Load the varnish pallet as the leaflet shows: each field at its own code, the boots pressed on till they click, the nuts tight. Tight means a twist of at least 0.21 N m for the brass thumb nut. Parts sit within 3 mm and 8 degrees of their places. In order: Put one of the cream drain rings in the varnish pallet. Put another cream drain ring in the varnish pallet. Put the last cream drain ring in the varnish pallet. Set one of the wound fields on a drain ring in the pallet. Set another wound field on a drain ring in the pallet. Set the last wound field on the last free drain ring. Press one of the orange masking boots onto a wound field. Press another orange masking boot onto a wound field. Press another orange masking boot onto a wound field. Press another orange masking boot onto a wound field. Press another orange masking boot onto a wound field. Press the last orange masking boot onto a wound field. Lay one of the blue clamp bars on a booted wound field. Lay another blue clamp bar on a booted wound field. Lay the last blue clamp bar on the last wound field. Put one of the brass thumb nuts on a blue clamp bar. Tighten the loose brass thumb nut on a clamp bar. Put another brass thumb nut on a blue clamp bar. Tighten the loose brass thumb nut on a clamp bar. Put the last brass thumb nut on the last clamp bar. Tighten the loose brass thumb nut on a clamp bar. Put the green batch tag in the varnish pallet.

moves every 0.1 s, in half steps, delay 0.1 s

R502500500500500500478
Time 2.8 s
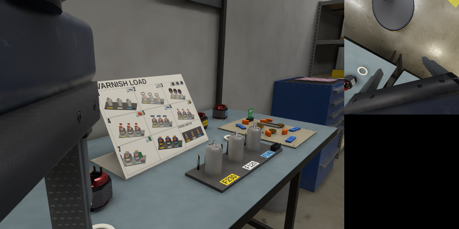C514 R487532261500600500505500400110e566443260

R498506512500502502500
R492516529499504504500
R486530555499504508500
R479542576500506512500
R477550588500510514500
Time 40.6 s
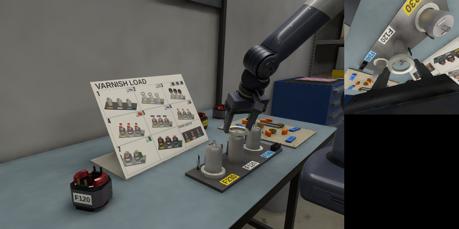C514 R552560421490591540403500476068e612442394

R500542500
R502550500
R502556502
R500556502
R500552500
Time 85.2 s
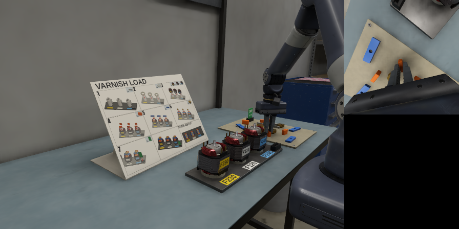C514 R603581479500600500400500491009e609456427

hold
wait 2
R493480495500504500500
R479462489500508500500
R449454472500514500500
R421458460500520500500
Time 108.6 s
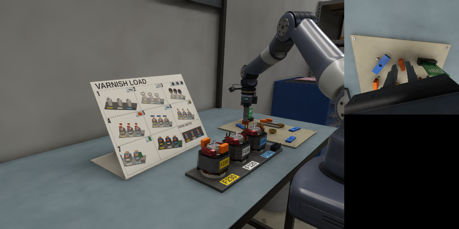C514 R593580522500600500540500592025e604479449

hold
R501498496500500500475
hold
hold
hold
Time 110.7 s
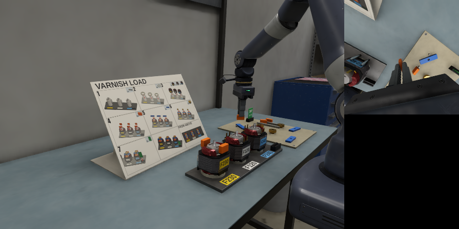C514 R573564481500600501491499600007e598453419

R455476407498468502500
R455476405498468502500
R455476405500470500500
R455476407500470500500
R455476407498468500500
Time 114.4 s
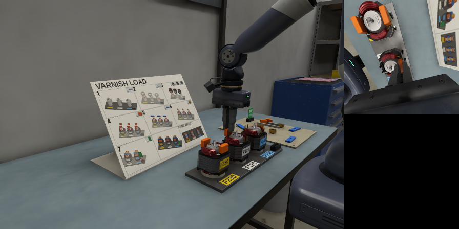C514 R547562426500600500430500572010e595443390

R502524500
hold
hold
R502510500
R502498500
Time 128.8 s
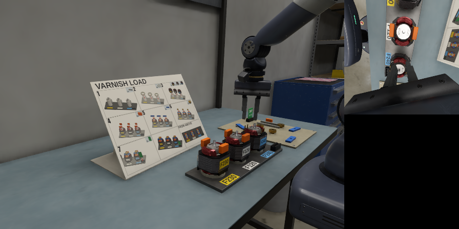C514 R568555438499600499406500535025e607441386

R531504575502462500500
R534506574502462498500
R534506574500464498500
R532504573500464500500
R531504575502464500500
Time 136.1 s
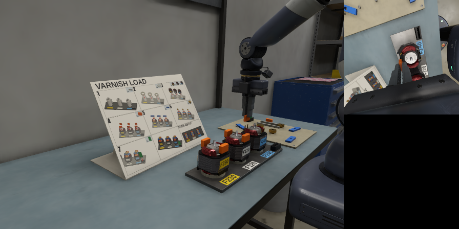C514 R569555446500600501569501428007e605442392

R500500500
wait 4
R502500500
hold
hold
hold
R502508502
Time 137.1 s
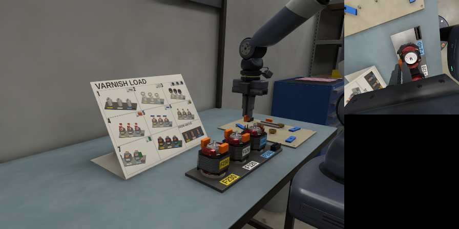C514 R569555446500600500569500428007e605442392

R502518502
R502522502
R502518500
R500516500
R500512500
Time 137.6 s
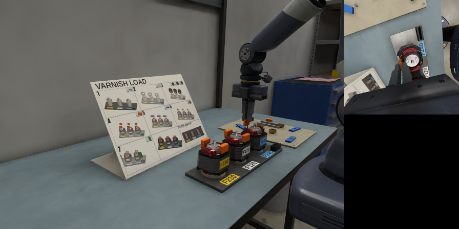C514 R569560447500600500569500428007e603443395

R500510500
hold
hold
hold
R502512500
R502522500
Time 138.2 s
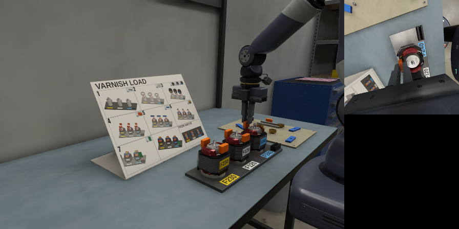C514 R569561446500600500569500428010e602443396

R500522500
R502526502
R502528502
hold
hold
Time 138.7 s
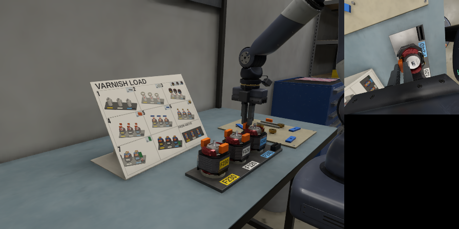C514 R569563446500600501569501428011e601444397

hold
R502510500
R502498500
R502496500
hold
hold
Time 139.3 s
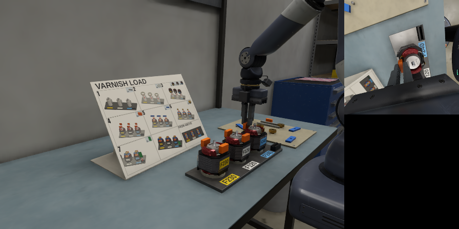C514 R569563446500600501569501428011e602444397

hold
R500498502500500498510
R500500502500500498508
hold
hold
R502496498
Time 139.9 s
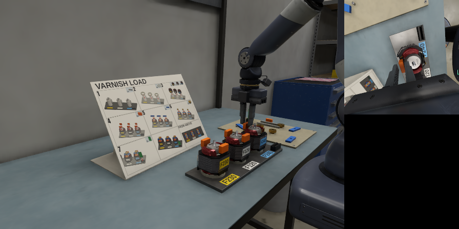C514 R569563447500600501569500428019e601444397

R504478501500502500500
R509464509500508500500
R522472529500520500500
R535486552500532500506
R543502563498538500500
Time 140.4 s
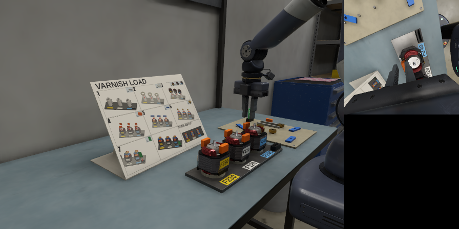C514 R572557451500600501561500421019e604443395

R547510567500538500500
R548514570500538500500
R548516570500538500500
R550520572500538500500
R550520572502538500500
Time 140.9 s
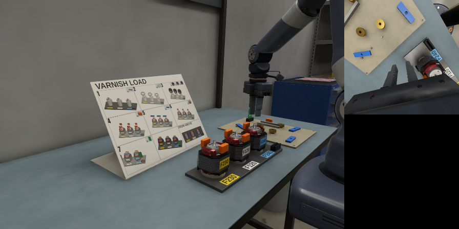C514 R585560470500600499528499404025e605446408

R550518572502540498500
R548518570500538498500
R548518570500538500500
R550520572502538500500
R550518570502538498500
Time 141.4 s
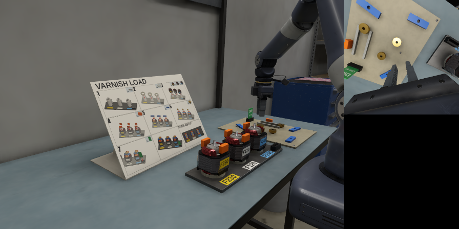C514 R599566490500600499491499400025e608454423

R550518572500538498500
R550518572500538500500
R548518570502538500500
R548518570502538500500
R548518570500538500500
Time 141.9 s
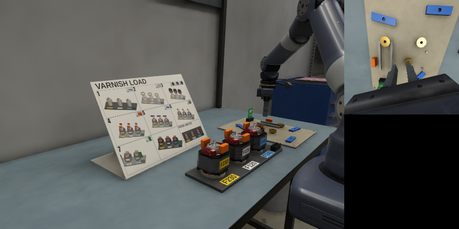C514 R611570508500600499459500409025e613465438

R549518568500538500500
R545518565502536498500
R534512547502526498500
R518506527502514500500
R510502512502508500500
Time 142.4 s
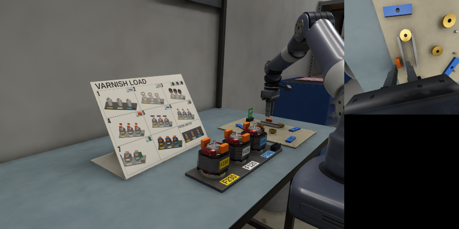C514 R623575527500600500431500428025e619479450

R505500505
hold
R500498500500500500500
hold
hold
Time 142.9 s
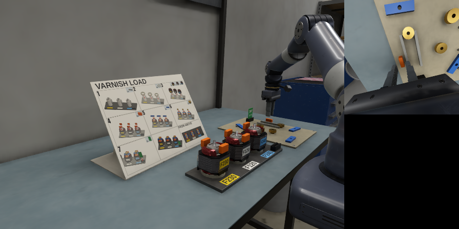C514 R624576528500600500429500429025e620481452

hold
hold
hold
R499498496
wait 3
R501510496500502500500
R501522494
R501524496
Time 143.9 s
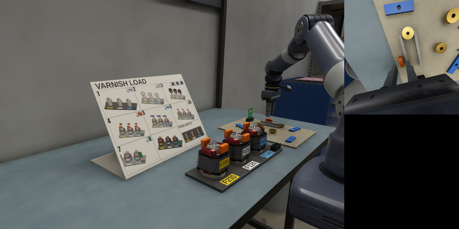C514 R624577528500600500429500430025e620481452

R500520498
hold
R500502498
hold
R500498498500500500475
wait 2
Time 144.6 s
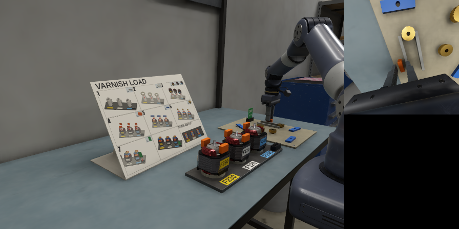C514 R624581527500600500429500430025e620483453

hold
hold
hold
hold
hold
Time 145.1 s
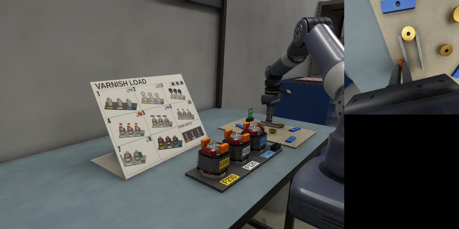C514 R624581527500600500429500430007e620483453

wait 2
R497476493500496500500
R494454487500488500500
R483444465500476500500
R474448444500468500500
R466454428500462500500
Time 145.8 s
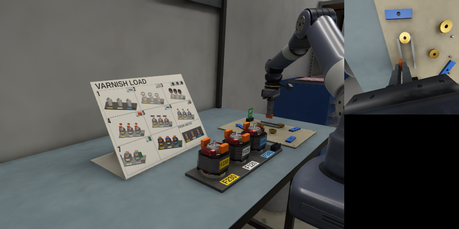C514 R622572522500600500438500421007e619477449

R463466420500462500500
R460474417500462500500
R460478415498462500500
R458478413498462500500
R458480413500462500500
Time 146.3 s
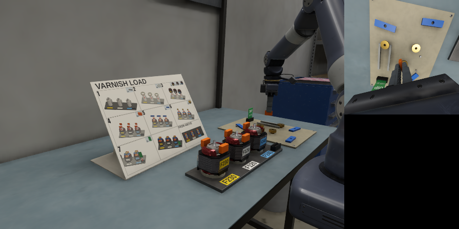C514 R611564500501600500471500404007e614460432

R458480415500462500500
R460480415498462500500
R460482415498462500500
R460482413498462500500
R458480413500462500500
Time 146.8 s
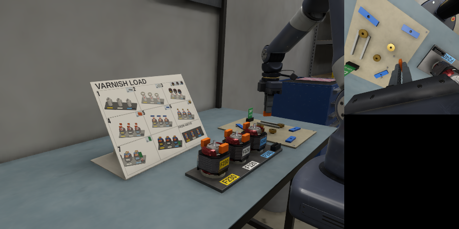C514 R601559479501600500503500400007e610448413

R458480415500462502500
R460482415498462502500
R460482415498462500500
R460484417498462500500
R460486417498462500500
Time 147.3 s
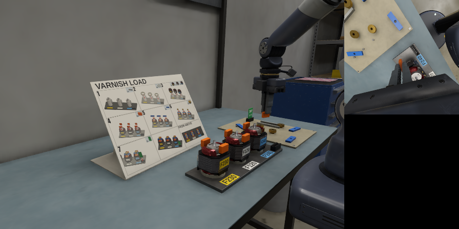C514 R588554453501600501543500410007e610442394

R463494424500464502500
R466500430500466502500
R477506452498474500500
R489512476498484500500
R495510491
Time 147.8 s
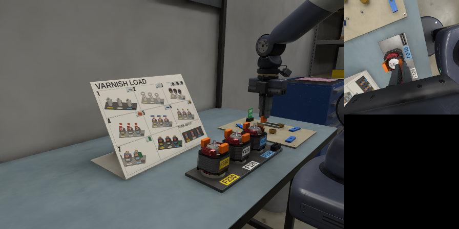C514 R580554436501600501567500426007e612440381

R498504498500498502500
R500502500
hold
R500500500
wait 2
R500500500500498500500
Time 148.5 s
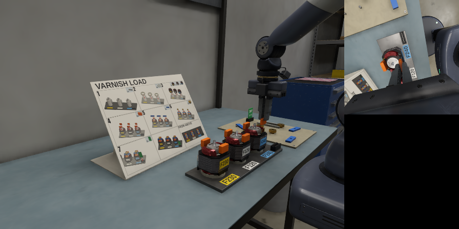C514 R579555435500600500569500428007e612440381

hold
R502504500
R502514500
R502520500
R502520500
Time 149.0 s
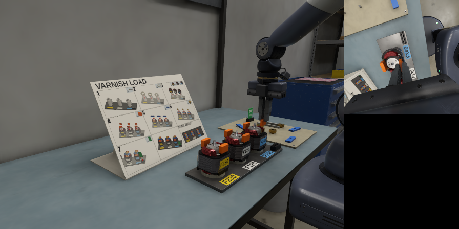C514 R579556435500600500570500428007e611440382

R502518500
R500516500
R500510500
hold
R502500500
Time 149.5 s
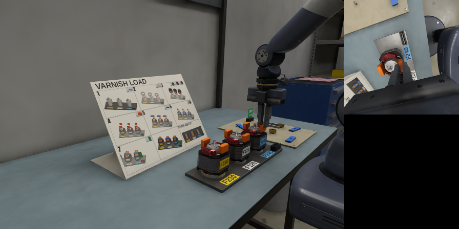C514 R579561435500600500570500428010e609441386

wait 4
R502500502
hold
hold
R502510500
R502520500
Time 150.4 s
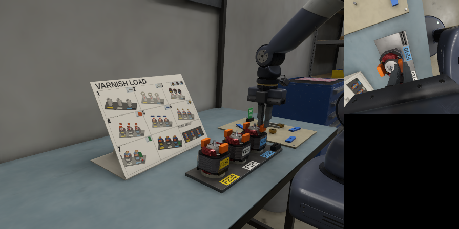C514 R579561435500600500570500428011e609441386

R502522502
R502524502
R502526502
hold
hold
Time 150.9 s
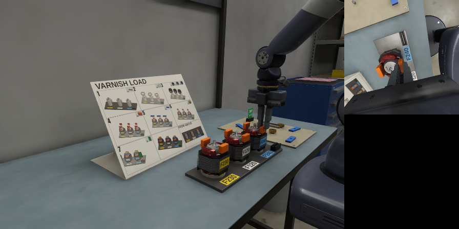C514 R579563435500600500570500428011e608441387

hold
R502510502
R502500502
R502496502
hold
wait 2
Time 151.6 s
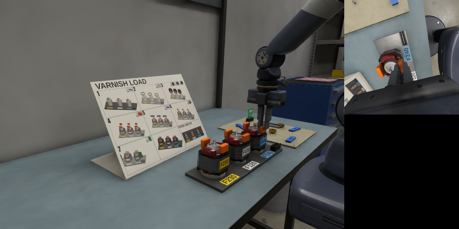C514 R579562435500600500570500428011e609441387

R502500502500500500510
R502500502500500500508
hold
hold
R500498500
R499480504500502500500
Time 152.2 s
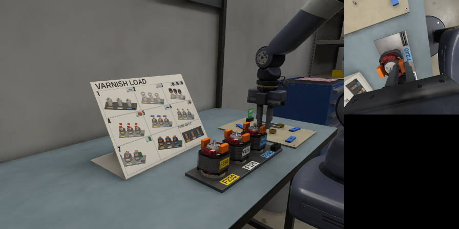C514 R580562436500600500570500428019e609441387

R502464514500506500500
R505476551500514500500
R505500590500522500540
R505518606500526498540
R506524608500526498540
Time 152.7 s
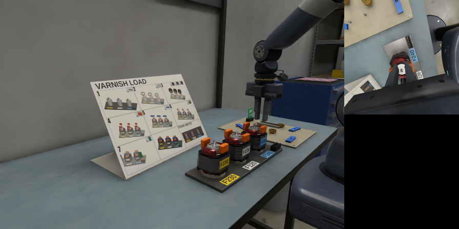C514 R580558446500600500562500422022e608442391

R507528606500524500540
R507532606502522500540
R507532606502522500535
R505532604502524500500
R505532604502524500500
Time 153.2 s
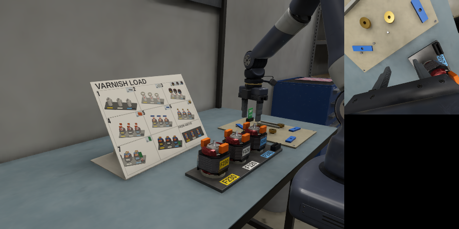C514 R582566476501600499543499410067e602451416

R505530604502524500500
R507530602502522500500
R507528594502520500500
R504522569500516500500
R502512541500510500500
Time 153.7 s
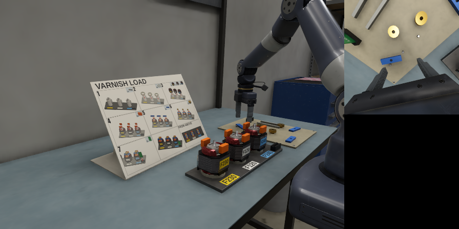C514 R583574504500600500523499403084e600466437

R501504520
R501500508502502500500
R500500502
hold
hold
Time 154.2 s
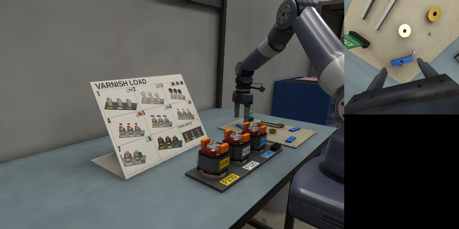C514 R583576510500600499518499402084e599471442

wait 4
R502498498
R503498496
hold
hold
hold
R500510498
R502522498502502500500
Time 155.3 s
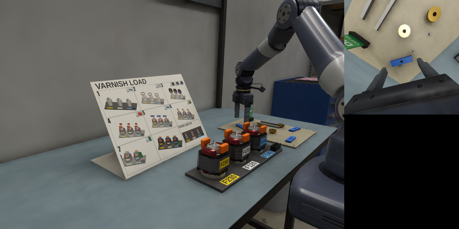C514 R583576510500600500518500402084e600470441

R502530498
R502530498
R502526498
R500518498
hold
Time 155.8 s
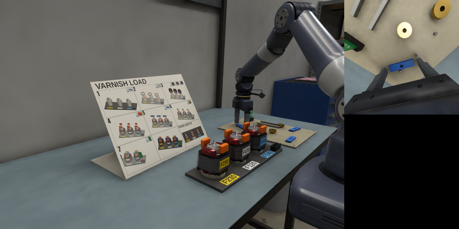C514 R584584510500600500517500401084e599473444

R500500498
R502498498500500500478
hold
hold
hold
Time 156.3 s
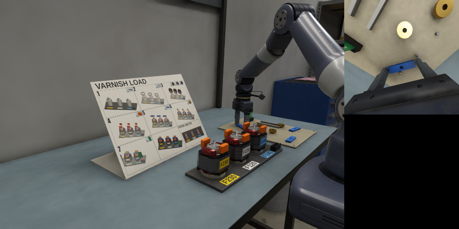C514 R584585510500600500517500401075e599474444

hold
hold
hold
R500498498500500500504
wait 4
R500478498500502500500
R499454494500506500500
R491430478500512500500
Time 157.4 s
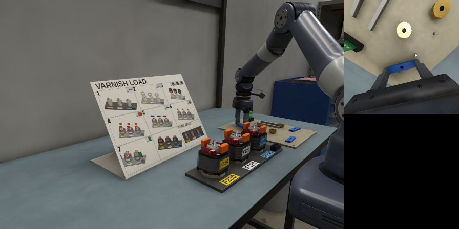C514 R584582509500600500516500401069e599473444

R482418459500518500500
R471424437500522500500
R463442420500522500500
R460458411500522502500
R457472407498522502500
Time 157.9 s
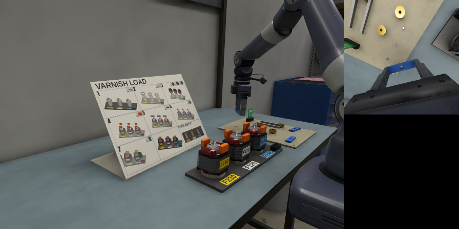C514 R576563494500600501497501400069e599459429

R455482407498522500500
R455486405498522500500
R456488403498522500500
R454488402500522500500
R453488404500522502500
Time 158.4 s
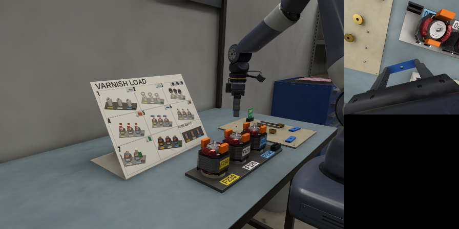C514 R564559468501600500476501403069e597449411

R457488405498520502500
R455488405498520500500
R453490404500522500500
R455490405500522502500
R455488405498520502500
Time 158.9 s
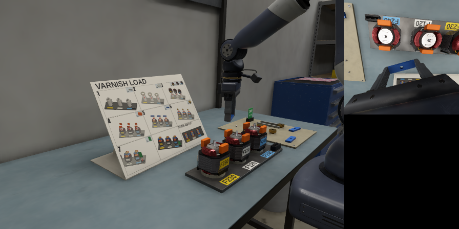C514 R551556442501600501457501410069e597444396

R455488405498520502500
R453488404498522500500
R453490406498522500500
R455494407498522502500
R457498407500522502500
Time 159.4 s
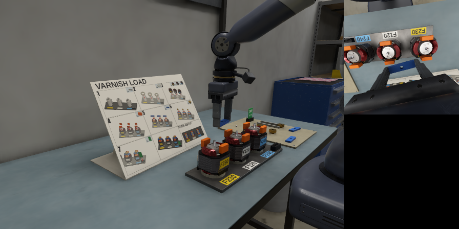C514 R539553416501600501439501421069e597442386

R460504415500520500500
R470510441498514500500
R483514467498510502500
R492510487
R497506495
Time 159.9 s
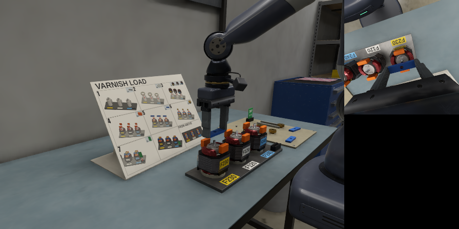C514 R531556399500600501428500430069e594443381

hold
R502500500500502500500
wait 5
R502500502
hold
R502498502
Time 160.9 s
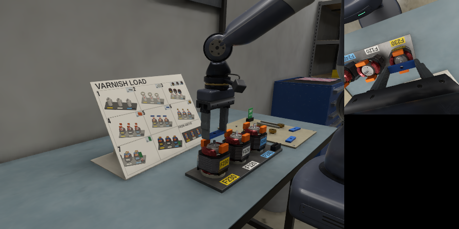C514 R531556399500600500428500431069e593443381

hold
hold
R502512500500498500500
R504522501
R502524500
R502522500
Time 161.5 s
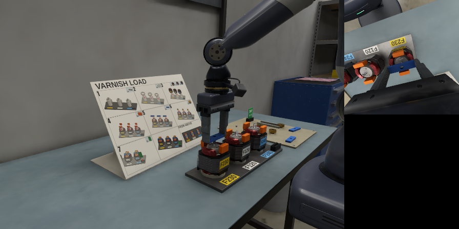C514 R531559399500600500428500430069e591443382

R502520500
R502516502
R502510500
hold
hold
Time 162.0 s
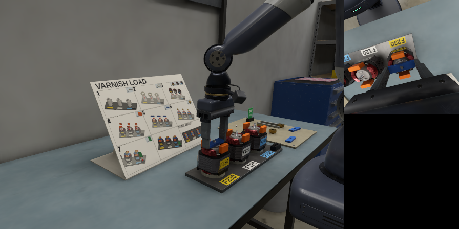C514 R531563399500600501428500430069e589444383

R502498500
R502488500
R500476502
R502472502
R502474500
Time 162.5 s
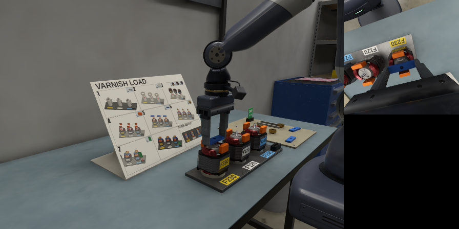C514 R531560399500600500428500430069e590444382

R500480500
R500490500
R502494502
hold
R502498500
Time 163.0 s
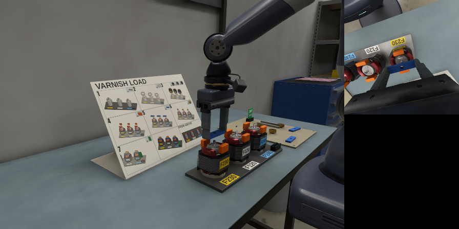C514 R531556399500600500428500430069e593443381

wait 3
R502512500498500500500
R500524498
R500526500
R502522500
R502520500
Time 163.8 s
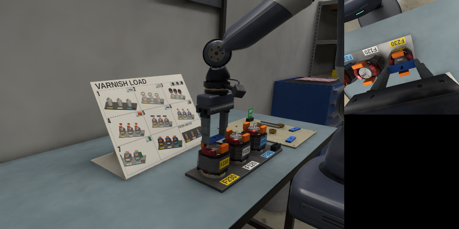C514 R531560399501600500428500430069e590444382

R502518500
R502512500
hold
hold
R502502500500500500511
